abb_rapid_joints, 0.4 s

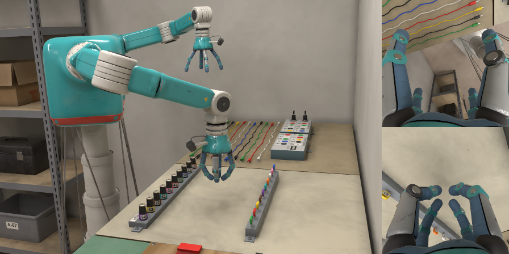R joints 37 86 -56 99 86 -70 -49, 386 -504 90, -2 0 -100, 31 95 -1, 20, tips 0 -17 122, 16 0 122, 0 17 122, -16 0 121. L joints 94 41 -64 91 -80 101 -19, 459 108 342, 0 0 -100, 0 -100 0, 126, tips 0 73 123, 73 0 123, 0 -73 123, -73 0 123. Torso joints 518. Base. Camera 185 -1582 498, 12 97 -23, 99 -13 -5
T_ROB_R: MoveAbsJ [37.2,85.8,-55.9,99.3,86.5,-70.1,-49.5], vmax, fine, tool0;
T_ROB_R: g_MoveTo 20.3;
T_ROB_R: Set_thumb [0.0,-16.7,122.0];
T_ROB_R: Set_index [16.2,0.0,121.7];
T_ROB_R: Set_middle [0.0,17.0,121.6];
T_ROB_R: Set_ring [-16.0,0.0,121.3];
T_ROB_L: MoveAbsJ [93.7,41.0,-63.9,90.5,-80.0,101.2,-19.4], vmax, fine, tool0;
T_ROB_L: g_MoveTo 126.1;
T_ROB_L: Set_thumb [0.0,72.7,123.1];
T_ROB_L: Set_index [72.8,0.0,123.1];
T_ROB_L: Set_middle [0.0,-72.8,123.1];
T_ROB_L: Set_ring [-72.8,0.0,123.1];
Set_torso [518.0];
Set_base [0.0,0.0,0.0];

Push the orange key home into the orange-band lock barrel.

T_ROB_R: MoveAbsJ [52.8,65.1,-59.3,73.0,82.6,-79.0,-82.0], vmax, fine, tool0;
T_ROB_R: g_MoveTo 23.8;
T_ROB_R: Set_thumb [0.0,-18.5,123.3];
T_ROB_R: Set_index [18.4,0.0,123.2];
T_ROB_R: Set_middle [0.0,18.8,122.9];
T_ROB_R: Set_ring [-18.9,0.0,122.9];
T_ROB_L: MoveAbsJ [93.9,41.0,-63.8,90.4,-79.8,101.4,-19.4], vmax, fine, tool0;
Set_torso [516.1];
